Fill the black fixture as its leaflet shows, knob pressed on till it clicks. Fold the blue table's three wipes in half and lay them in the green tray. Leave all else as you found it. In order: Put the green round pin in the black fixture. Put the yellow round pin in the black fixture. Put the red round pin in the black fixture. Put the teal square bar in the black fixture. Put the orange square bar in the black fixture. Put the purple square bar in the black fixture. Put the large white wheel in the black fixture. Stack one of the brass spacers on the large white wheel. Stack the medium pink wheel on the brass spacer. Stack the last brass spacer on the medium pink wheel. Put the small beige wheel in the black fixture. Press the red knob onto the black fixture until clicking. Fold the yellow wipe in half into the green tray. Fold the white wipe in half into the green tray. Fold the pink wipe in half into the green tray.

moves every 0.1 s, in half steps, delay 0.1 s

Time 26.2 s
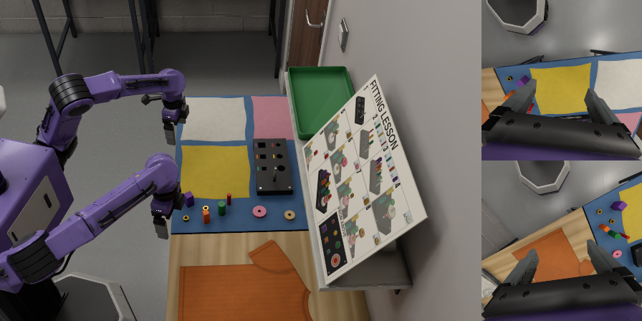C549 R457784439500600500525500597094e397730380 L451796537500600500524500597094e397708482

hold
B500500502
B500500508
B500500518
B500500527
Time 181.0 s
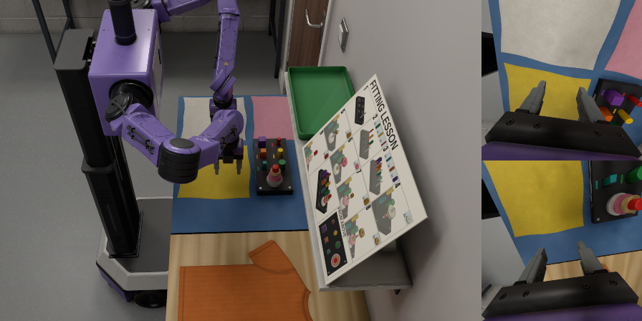C549 R495809505499600499600501504060e470715435 L489822566500600500600500503060e490715631

R459580515 L472546474
R461580515 L475550478498502500500e512538465
R469582512 L483552485e512540477
R475582508500500500500 L489554491e509542483
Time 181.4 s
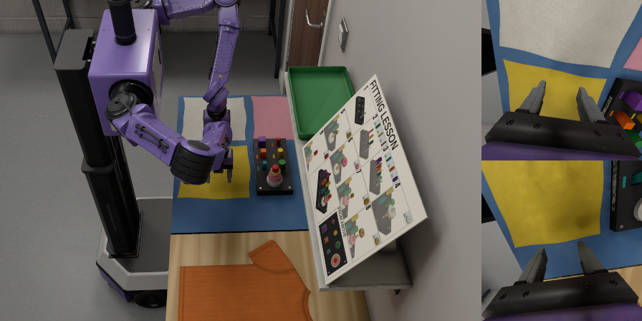C549 R487824508500600500600500503060e477722440 L484830561500600500600500503060e492720624

R486574505 L494548496500500500500e507536486
R490562503 L494540498e505530490
R494542502 L496528498
R496526500 L498518500
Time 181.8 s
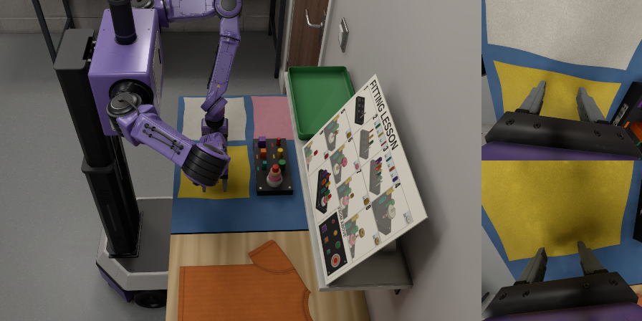C549 R484837510500600500600500503060e483730445 L482839560500600500600500502060e494727620

R498512500
L500502500
hold
hold
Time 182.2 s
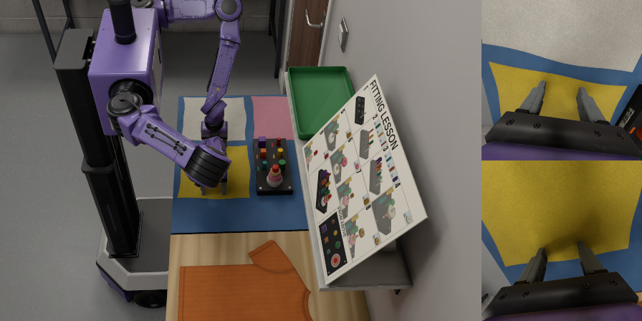C549 R483842510500600500600500503060e484732446 L482842560500600500600500502060e494729619

R500502500 L500500500
L500502500
R500504500 L500504500
R500504500 L500504500
R500506500 L500504500
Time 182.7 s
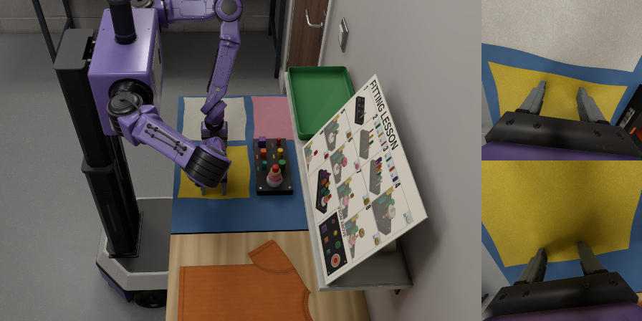C549 R483842510500600500600500503060e484733446 L482842560500600500600500502060e494729619

R500506500 L500504500
R500506500 L500506500
hold
L500506502
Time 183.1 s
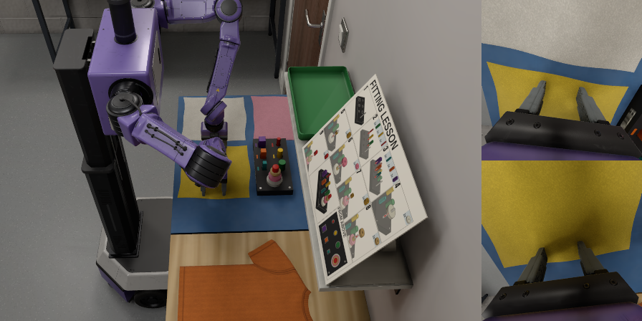C549 R483843510500600500600500503060e484733446 L482843560500600500600500502060e494730619

hold
hold
R500504500500500500492 L500506500500500500492
hold
R500504500500500500492 L502504500500500500492
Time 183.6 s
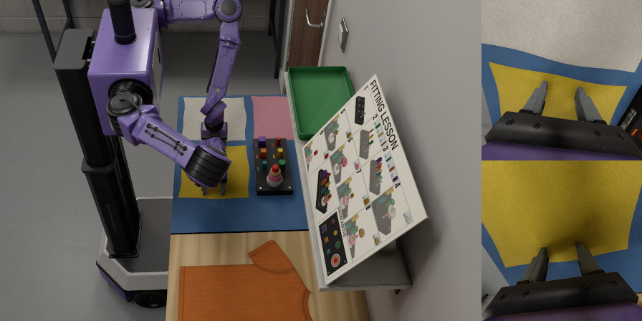C549 R483843510500600500600500503054e485733447 L482843560500600500600500502053e494730619

hold
R502504500500500500492 L502504502500500500492
hold
R500504500500500500492 L500504502500500500492
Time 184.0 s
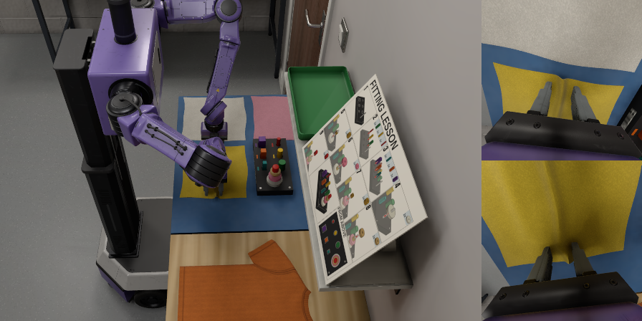C549 R483843510500600500600500503039e485733447 L482843560500600500600500502039e494730619

hold
R500504500502500500492 L502504500500500500492
hold
R500506500500500500492 L502504500500500500492
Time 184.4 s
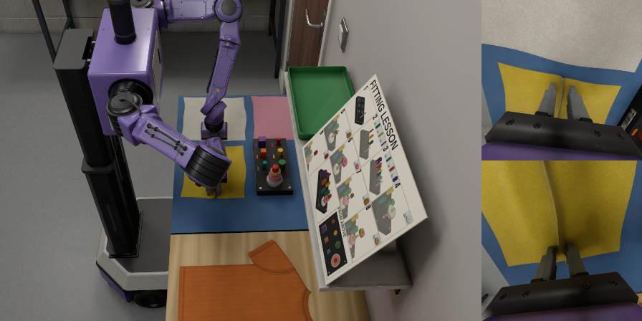C549 R483843510500600500600500503025e485733447 L482843560500600500600500502024e494730619

hold
R500504500500500502493 L500504502500500500493
hold
R500504498500500500495 L500506502500500500496
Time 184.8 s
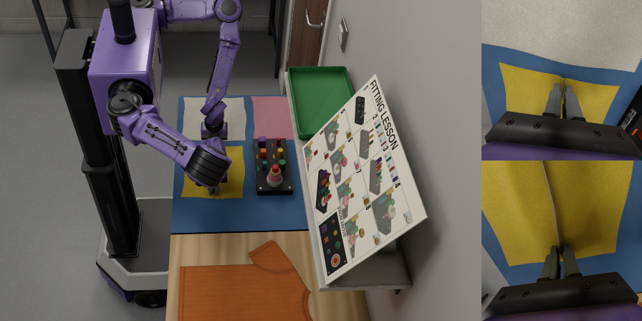C549 R483843510500600500600500503012e485733447 L482843560500600500600500502010e494730619

hold
R498506498500500500497 L502504500500500500497
hold
hold
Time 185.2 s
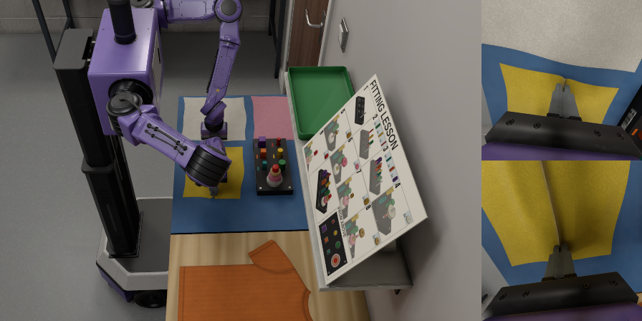C549 R483843510501600500600499503003e485733447 L482843560500600500600500502002e494730619

R500504498
hold
L502506502
R500506500
L502504500
hold
hold
R498504498 L502506500
hold
L502504500
R500506498
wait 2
